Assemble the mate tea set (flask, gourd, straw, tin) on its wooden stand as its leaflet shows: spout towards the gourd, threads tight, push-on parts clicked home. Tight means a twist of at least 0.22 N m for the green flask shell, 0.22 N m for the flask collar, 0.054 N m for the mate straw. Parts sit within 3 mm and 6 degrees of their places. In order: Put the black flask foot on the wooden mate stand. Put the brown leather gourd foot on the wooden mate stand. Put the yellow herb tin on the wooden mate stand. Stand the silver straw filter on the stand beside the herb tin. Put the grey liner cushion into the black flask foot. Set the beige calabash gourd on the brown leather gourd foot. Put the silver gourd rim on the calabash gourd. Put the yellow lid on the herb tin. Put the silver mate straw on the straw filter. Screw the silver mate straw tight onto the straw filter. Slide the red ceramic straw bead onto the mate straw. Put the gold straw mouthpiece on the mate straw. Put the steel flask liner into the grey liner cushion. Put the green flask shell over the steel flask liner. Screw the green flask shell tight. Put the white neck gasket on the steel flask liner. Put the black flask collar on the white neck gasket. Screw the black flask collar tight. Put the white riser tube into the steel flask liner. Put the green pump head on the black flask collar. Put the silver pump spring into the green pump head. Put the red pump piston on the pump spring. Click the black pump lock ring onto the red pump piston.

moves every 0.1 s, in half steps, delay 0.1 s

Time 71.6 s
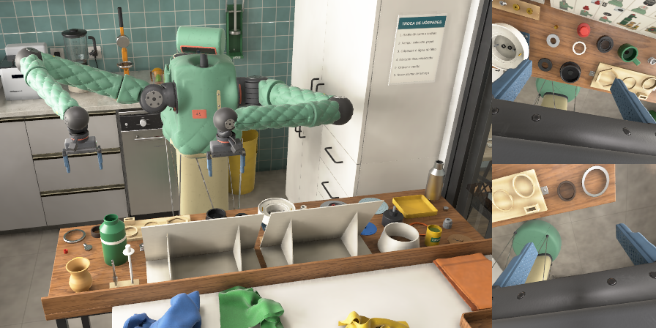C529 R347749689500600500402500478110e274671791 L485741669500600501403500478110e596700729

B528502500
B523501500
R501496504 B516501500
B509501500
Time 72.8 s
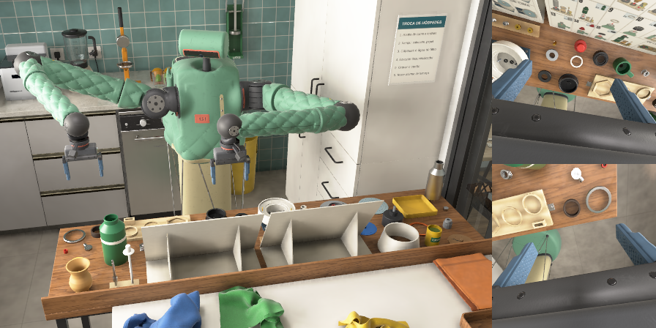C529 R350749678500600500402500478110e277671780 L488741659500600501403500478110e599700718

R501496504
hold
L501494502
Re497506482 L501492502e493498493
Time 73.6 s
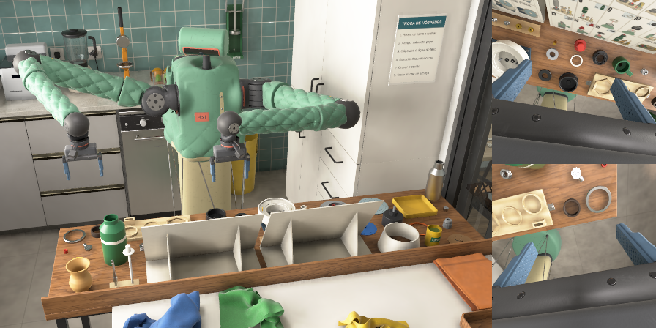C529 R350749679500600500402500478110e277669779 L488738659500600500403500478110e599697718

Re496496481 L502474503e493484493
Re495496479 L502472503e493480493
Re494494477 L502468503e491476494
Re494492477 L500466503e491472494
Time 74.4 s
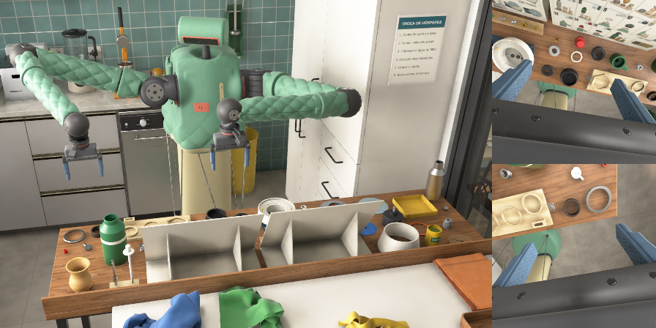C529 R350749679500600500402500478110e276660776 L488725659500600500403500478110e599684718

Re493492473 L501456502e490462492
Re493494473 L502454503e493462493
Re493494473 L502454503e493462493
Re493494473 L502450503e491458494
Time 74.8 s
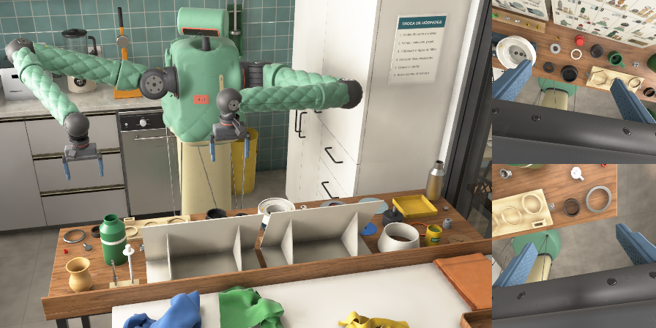C529 R350749679500600500402500478110e275654773 L488716659500600500403500478110e599675718

Re493498476 L502450503e491458494
Re493502476 L502452503e490462492
Re493502476 L502450503e490462492
Re493502476 L501450504e490460492
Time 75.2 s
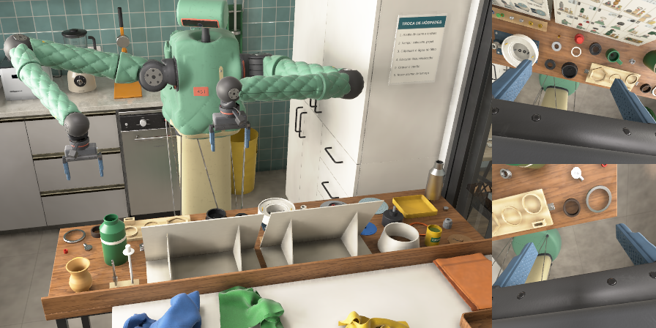C529 R350749679500600500402500478110e275650771 L488706659500600500403500478110e599665718

Re493504476 L502450503e490458492
Re492508479 L502450503e490460492
Re492510479 L502450503e490460492
Re493510480 L501452504e490460492
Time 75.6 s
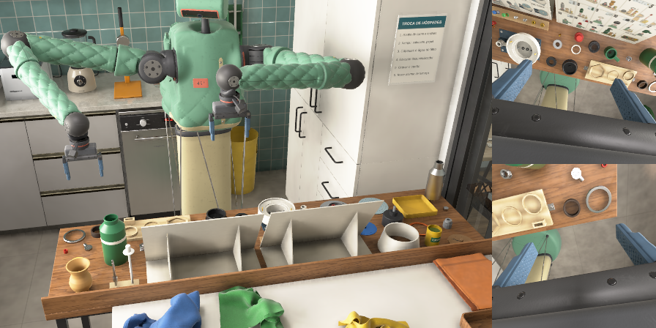C529 R350750679500600500402500478110e274646768 L488695659500600500403500478110e599655719

Re495512482 L502456503e490464492
Re493516483 L502458503e490468492
Re493516483 L502458503e490466492
Re494516485 L502458503e490464492
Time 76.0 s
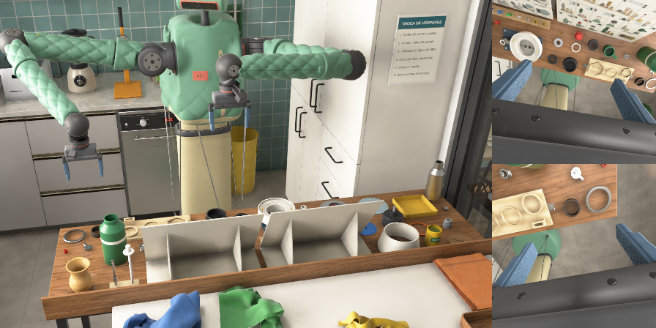C529 R350749679500600500402500478110e273643766 L488687659500600500403500478110e599646719

Re494520487 L502460503e490468492
Re495522489 L501462504e489472491
R501494502e495522489 L501464504e489472491
Re495522489 L502466503e491472491
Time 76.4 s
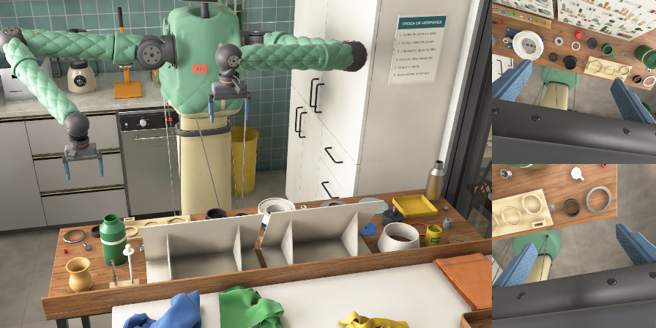C529 R350749679500600500402500478110e273641764 L488679659500600500403500478110e599639719

Re495522489 L502466503e491470491
R501496504e496524491 L502468503e491470491
Re495526493 L502474503e490478492
Re497526495 L502476503e490484492
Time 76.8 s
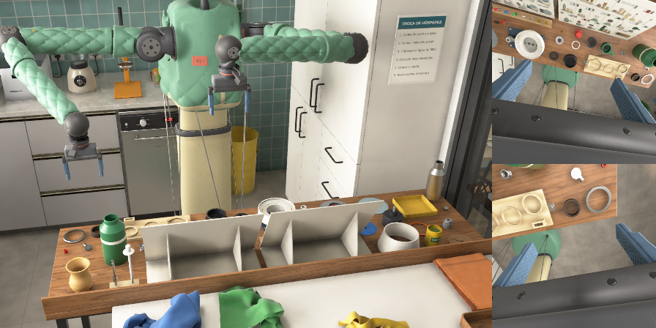C529 R350749679500600500402500478110e272640763 L488673659500600500403500478110e599632719

Re497528495 L502478503e489488491
L502478503e489488491
L502486503e489494491
L502488503e490494492
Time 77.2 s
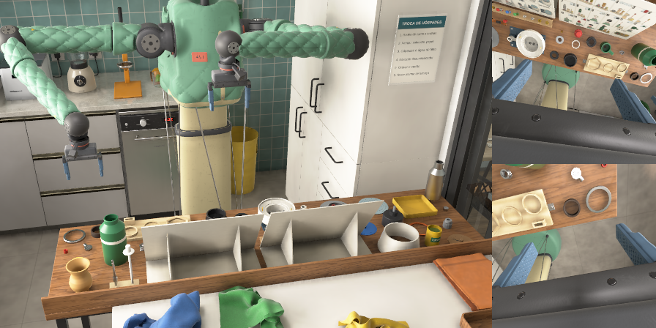C529 R350750679500600500402500478110e272640763 L488670659500600500403500478110e600629719

L502488503
hold
hold
hold
R526490509
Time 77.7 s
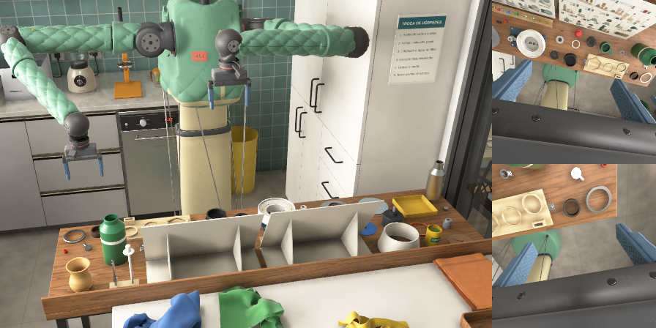C529 R350749679500600500402500478110e272640763 L488669659500600500403500478110e600628719

R552490515500502500500
R578504521500504500500
R593520525500504500491
R600532525500504500500
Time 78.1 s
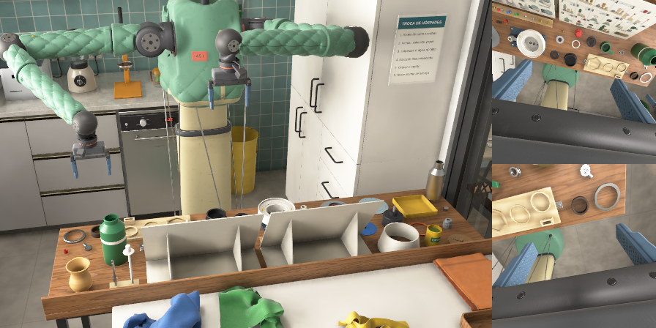C529 R363750682500600500402500480110e273660761 L488669659500600500403500478110e600628719

R600536525500504500500
R598538525498504501500
R599540526
R599540526500504500500
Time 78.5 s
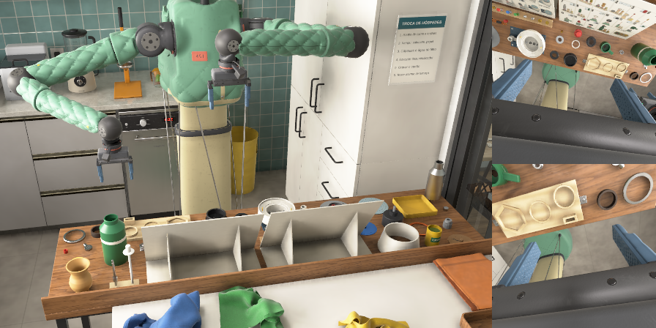C529 R383759686500600500401500483101e281693757 L488669658500600500403500478110e599627719

R599538526500504500500
R600540525500504500500
R598540525500504500500
R598542525
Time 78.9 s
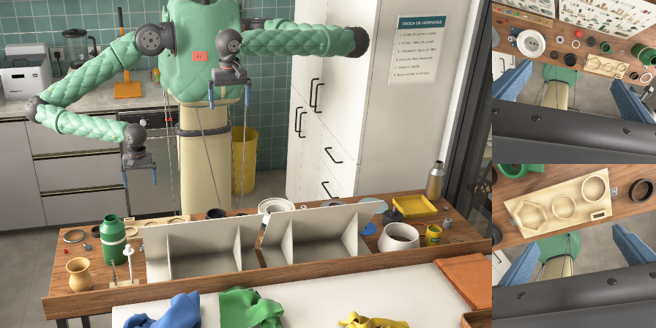C529 R404768691500600500401500486101e296718751 L489669659500600500403500478110e599627719

R599542526500504500500
R598540525
R596538526497504500500
R596540526497504500500
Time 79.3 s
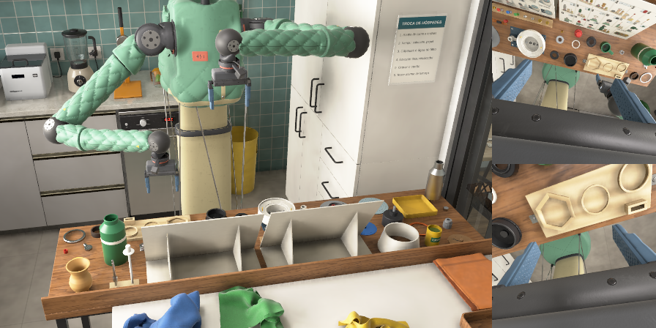C529 R425777696500600501401500488101e313737747 L488669659500600500403500478110e599627718

R595540524500504500500
R599542526500504500500
R598542525
R595542524500504500500
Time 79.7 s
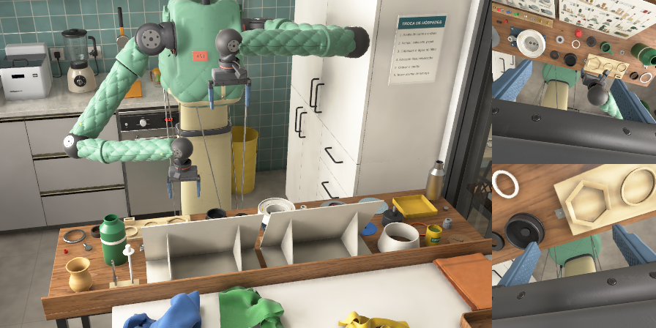C529 R446787701500600500400500491101e332751746 L488669659500600500403500478110e599627718

R595544524
R591548522499504498500e583540493
R580548520
R560544516499502498500
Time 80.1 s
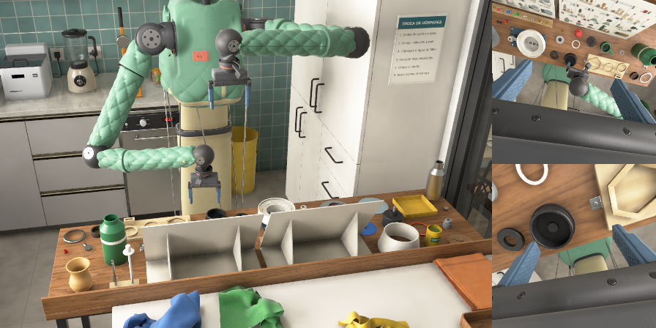C529 R466797706500600500400500494101e349761746 L489669659500600500403500478110e599627718

R534534510500502500500 L501498504
R516518506
hold
hold
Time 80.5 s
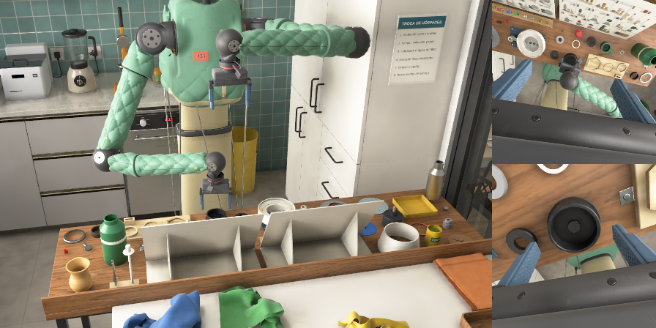C529 R472804707500600500400500495101e353763747 L489669659500600500403500478110e599627718

hold
hold
hold
R501496504
hold
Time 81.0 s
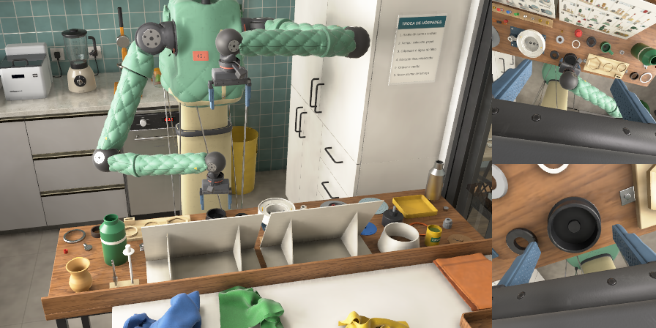C529 R472803708500600500400500495101e353763747 L489669659500600500403500478110e599627718

hold
hold
R501496502e501490480
Re491474455
Re485462437
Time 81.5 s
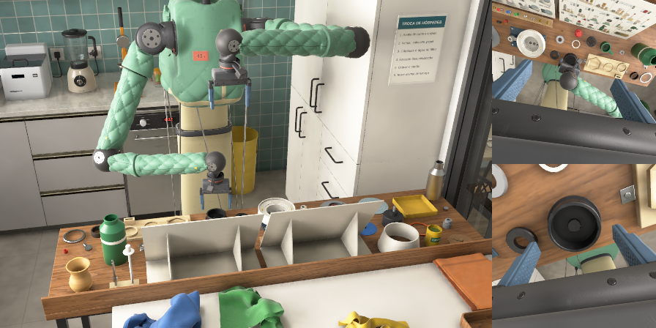C529 R473803708500600500400500495101e352761743 L489669659500600500403500478110e599627718

Re486460434
Re489456435
Re491454438
Re494454439
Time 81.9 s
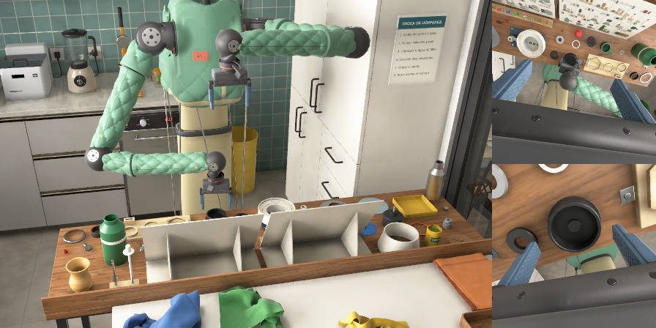C529 R472803707500600500400500495101e349752730 L489669659500600500403500478110e599627718

R500498503e494452439
Re498452441
Re500452441
Re502452443
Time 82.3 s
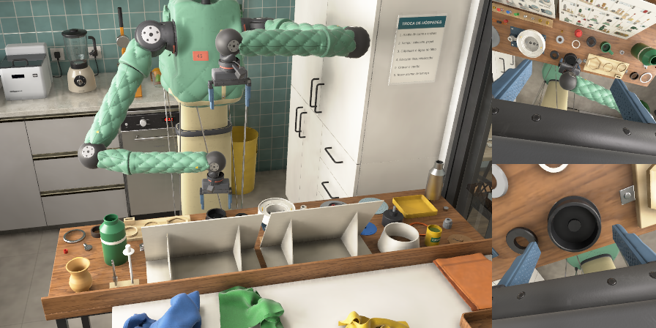C529 R472803708500600500400500495101e347742718 L488669659500600500403500478110e599627718

Re505452445
Re508450445
Re509450447
Re512448448
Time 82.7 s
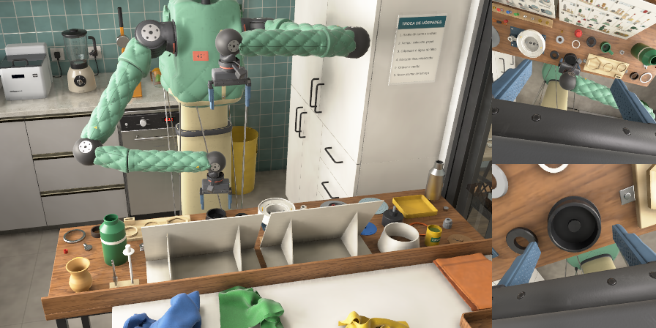C529 R472803708500600500400500495101e348731707 L488669659500600500403500478110e599627718

Re515446448
Re516448450
Re518448453
Re520446452
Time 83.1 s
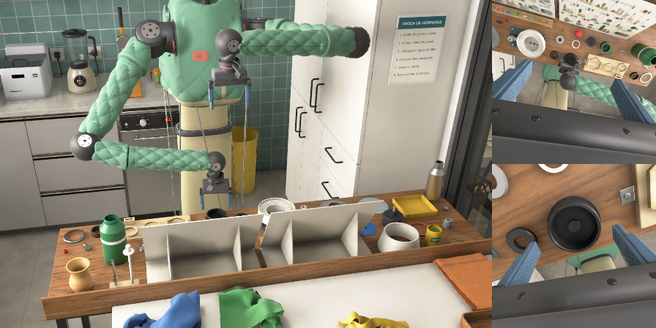C529 R472803708500600500400500495101e350720697 L488669659500600500403500478110e599627718

Re524444454
Re527444454
Re530442455
Re531444457
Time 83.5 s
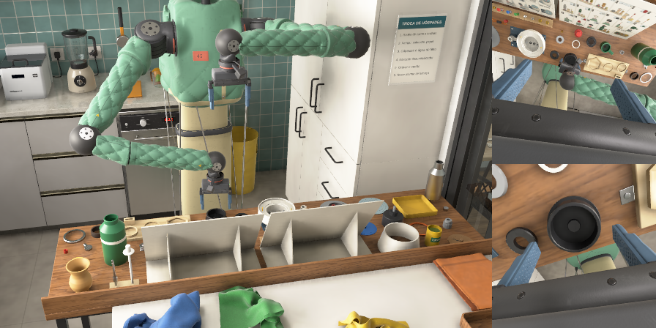C529 R472803707500600500400500495101e355708687 L488669659500600500403500478110e599627718

Re532442458
Re536442460
Re540442463
Re542440463
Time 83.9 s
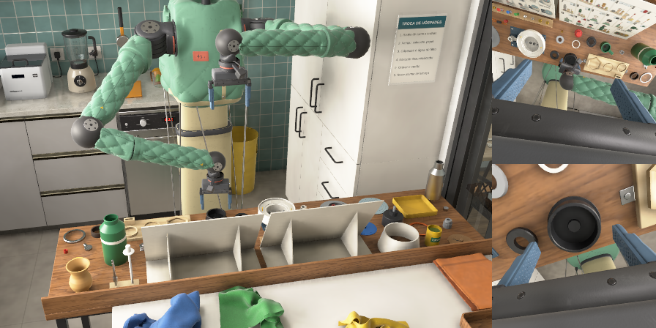C529 R472803708500600500400500495101e362696679 L489669659500600500403500478110e599627718

Re544440465
Re541448471
hold
hold
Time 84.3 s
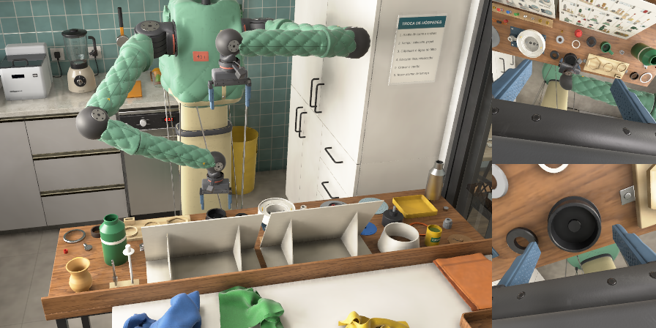C529 R472803707500600500400500495101e369686674 L489669659500600500403500478110e599627718

hold
hold
R497518502
R496536501500502500500e512520504
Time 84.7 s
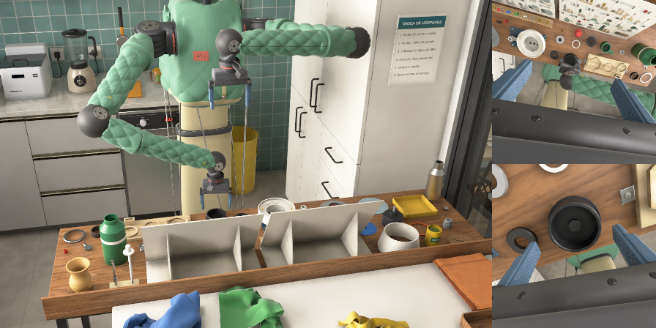C529 R472803707500600500400500495101e369687674 L489669659500600500403500478110e599627718

R498542501
R500536500
R501528502
R501518504
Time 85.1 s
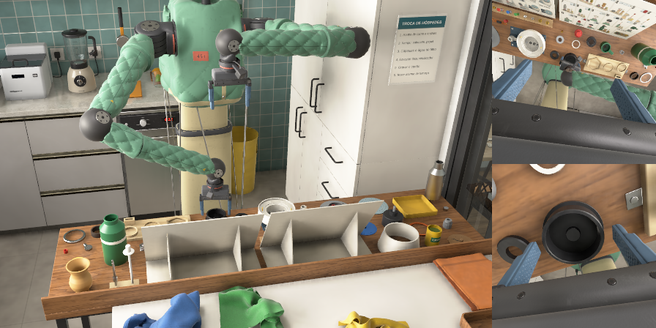C529 R472812707500600500400500496101e370691675 L489669659500600500403500478110e599627718

hold
R501500502
R501498502498500501472
hold
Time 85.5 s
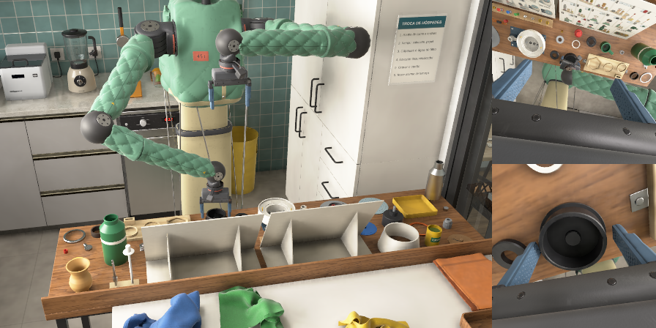C529 R472814707500600500400500496101e370692675 L489669659500600500403500478110e599627718

hold
hold
hold
hold
R492476499500494500500
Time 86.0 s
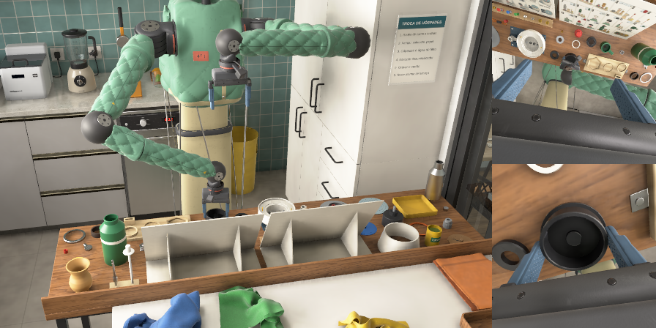C529 R472814707500600500400500496082e371693675 L489669659500600500403500478110e599627718

R481456497500488500500e481460491
R453452489500480500500e461444493
R426458486500472500500
R411468481500468500500e408466523
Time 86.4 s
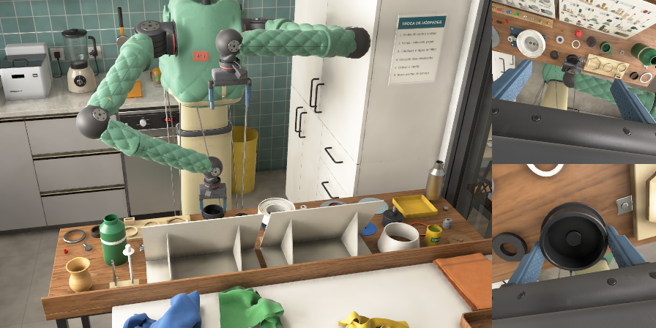C529 R465807705500600500401500484082e361682675 L489669659500600500403500478110e599627718

R406476480500468500500e399478534
R403482480500468500500e393488546
R405486476498468501500e402482544
R415496479500472503500e414498548
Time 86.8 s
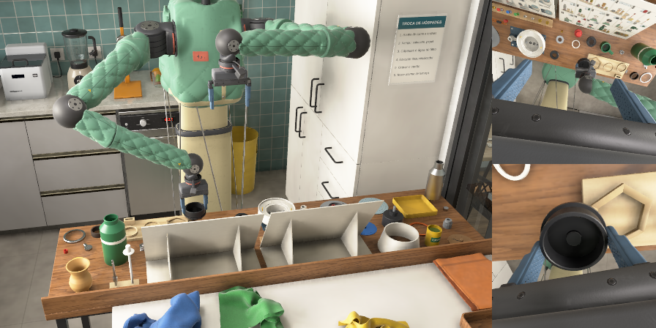C529 R445802700500600500408500461082e338678684 L488669659500600500403500478110e599627718

R433506484501476502500e435504540
R458520493500482500500e470506521
R482526495498490501500
R496518501
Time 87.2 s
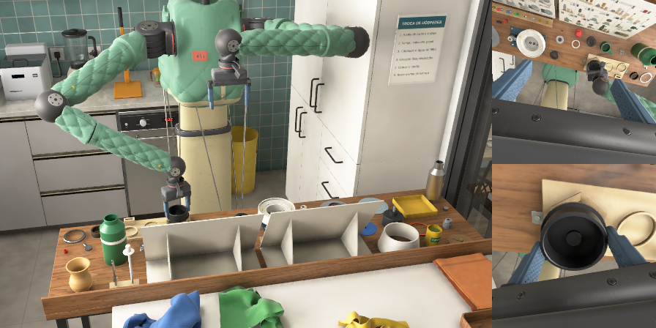C529 R432805697500600500415500447082e329679690 L488669659500600500403500478110e599627719

hold
hold
hold
R501502502
